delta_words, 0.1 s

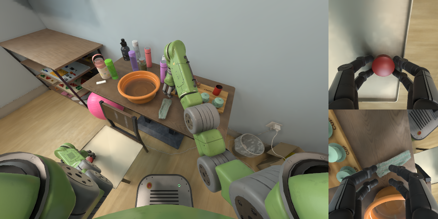R 47 485 488, 0 100 0, -70 0 -71, 25, tips 19 -21 147, 18 20 146, -18 20 147, -18 -20 146. L -581 916 189, 0 100 0, -47 0 -88, 44, tips 18 30 147, 18 -30 147, -18 -30 147, -18 30 147. Base. Head 0 53. Camera 1385, 0 80 60, 100 0 0

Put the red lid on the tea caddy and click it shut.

R right 0 open 1t500500500i500500500m500500500r500500500 L right 0 tipaway 0 close 9t500495500i500505500m500505500r500495500
